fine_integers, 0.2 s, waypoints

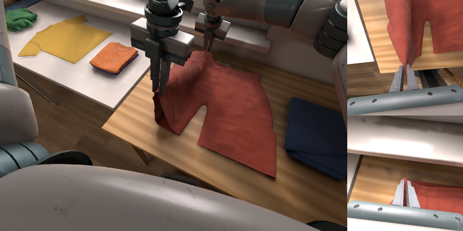R 793 18 94, 42 -1 -91, -20 -98 -8, 8. L 386 130 211, -11 10 -99, -20 -98 -8, 11. Base. Camera 121 18 536, 49 13 -86, 25 -97 0
79334,1818,9448,-30164,3274,-6593,846,38570,13033,21059,-30319,2939,1805,1087,0,0,0

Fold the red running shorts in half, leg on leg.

79175,1242,10036,-30163,3275,-6593,508,38265,11085,22502,-30272,2922,1988,540,4,1,3
